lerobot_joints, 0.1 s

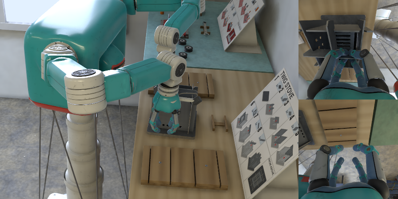R joints 94 77 -82 121 -74 83 10, 382 -273 206, -1 0 -100, -61 -80 0, 36, tips 0 -25 123, 25 0 123, 0 25 123, -25 0 123. L joints 96 30 -79 115 -88 85 -24, 329 26 151, 7 2 -100, -62 -78 -6, 4, tips 0 9 122, 9 0 123, 0 -8 123, -8 0 122. Torso joints 479. Base. Camera 561 -1357 1021, -18 82 -55, 97 24 5
{"right_j1.pos": 94.4, "right_j2.pos": 77.2, "right_j3.pos": -82.1, "right_j4.pos": 121.4, "right_j5.pos": -74.2, "right_j6.pos": 83.2, "right_j7.pos": 9.7, "right_grip.pos": 28, "right_thumb_x.pos": 0.0, "right_thumb_y.pos": -24.6, "right_thumb_z.pos": 123.1, "right_index_x.pos": 24.5, "right_index_y.pos": 0.0, "right_index_z.pos": 123.3, "right_middle_x.pos": 0.0, "right_middle_y.pos": 24.6, "right_middle_z.pos": 122.7, "right_ring_x.pos": -25.0, "right_ring_y.pos": 0.0, "right_ring_z.pos": 122.9, "left_j1.pos": 95.7, "left_j2.pos": 30.2, "left_j3.pos": -78.7, "left_j4.pos": 115.4, "left_j5.pos": -88.1, "left_j6.pos": 84.7, "left_j7.pos": -24.1, "left_grip.pos": 3, "left_thumb_x.pos": 0.0, "left_thumb_y.pos": 9.4, "left_thumb_z.pos": 121.9, "left_index_x.pos": 9.2, "left_index_y.pos": 0.0, "left_index_z.pos": 122.8, "left_middle_x.pos": 0.0, "left_middle_y.pos": -8.3, "left_middle_z.pos": 122.7, "left_ring_x.pos": -8.3, "left_ring_y.pos": 0.0, "left_ring_z.pos": 122.4, "t1.pos": 478.6, "forward.pos": 0.0, "left.pos": 0.0, "turn_left.pos": 0.0}

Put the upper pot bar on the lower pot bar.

{"right_j1.pos": 94.4, "right_j2.pos": 77.2, "right_j3.pos": -82.1, "right_j4.pos": 121.4, "right_j5.pos": -74.2, "right_j6.pos": 83.2, "right_j7.pos": 9.6, "right_grip.pos": 28, "right_thumb_x.pos": 0.0, "right_thumb_y.pos": -25.1, "right_thumb_z.pos": 123.0, "right_index_x.pos": 24.6, "right_index_y.pos": 0.0, "right_index_z.pos": 123.4, "right_middle_x.pos": 0.0, "right_middle_y.pos": 25.0, "right_middle_z.pos": 122.7, "right_ring_x.pos": -25.8, "right_ring_y.pos": 0.0, "right_ring_z.pos": 123.1, "left_j1.pos": 95.6, "left_j2.pos": 30.2, "left_j3.pos": -78.8, "left_j4.pos": 115.4, "left_j5.pos": -88.2, "left_j6.pos": 84.7, "left_j7.pos": -24.0, "left_grip.pos": 8, "left_thumb_x.pos": 0.0, "left_thumb_y.pos": 12.8, "left_thumb_z.pos": 120.9, "left_index_x.pos": 11.7, "left_index_y.pos": 0.0, "left_index_z.pos": 122.5, "left_middle_x.pos": 0.0, "left_middle_y.pos": -10.8, "left_middle_z.pos": 122.4, "left_ring_x.pos": -10.8, "left_ring_y.pos": 0.0, "left_ring_z.pos": 122.1, "t1.pos": 478.6, "forward.pos": 0.0, "left.pos": 0.0, "turn_left.pos": 0.0}
